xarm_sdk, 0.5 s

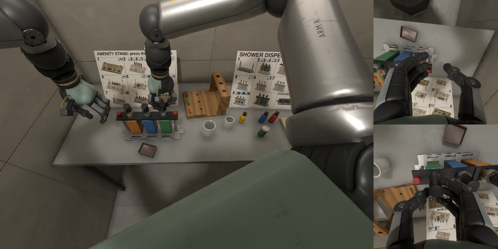R 546 -125 210, 6 5 -100, 38 92 7, 18, tips 0 -18 145, 23 13 146, 0 18 147, -23 7 144. L 555 118 253, 1 0 -100, 40 92 1, 30, tips 0 25 145, 23 -23 147, 0 -23 147, -23 -23 147. Base. Head -26 55. Camera 120 -32 666, 51 -25 -82, -43 -90 0
right.set_servo_cartesian([546.0, -125.0, 209.6, 175.9, 2.0, 157.2])
right.set_gripper_position(124)
right.move_thumb(0.0, -18.2, 144.6)
right.move_index(23.0, 13.5, 146.0)
right.move_middle(0.0, 17.8, 146.7)
right.move_ring(-23.0, 6.6, 143.6)
left.set_servo_cartesian([555.4, 117.7, 253.4, 179.6, 0.3, 156.3])
left.set_gripper_position(204)
left.move_thumb(0.0, 25.3, 145.3)
left.move_index(23.0, -23.2, 146.9)
left.move_middle(0.0, -22.7, 146.9)
left.move_ring(-23.0, -22.9, 146.8)
base.move(0.0, 0.0, 0.0)
head.move(-25.6, 55.0)

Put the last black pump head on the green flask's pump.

right.set_servo_cartesian([545.8, -123.7, 200.3, 177.5, 1.5, 156.9])
right.set_gripper_position(19)
right.move_thumb(0.0, 2.7, 135.6)
right.move_index(23.0, 4.9, 142.9)
right.move_middle(0.0, 0.3, 139.7)
right.move_ring(-23.0, 2.6, 142.6)
left.set_servo_cartesian([555.6, 118.1, 253.4, 179.7, 0.3, 156.3])
left.set_gripper_position(201)
left.move_thumb(0.0, 25.4, 145.2)
left.move_index(23.0, -22.9, 147.1)
left.move_middle(0.0, -23.4, 147.1)
left.move_ring(-23.0, -22.5, 147.2)
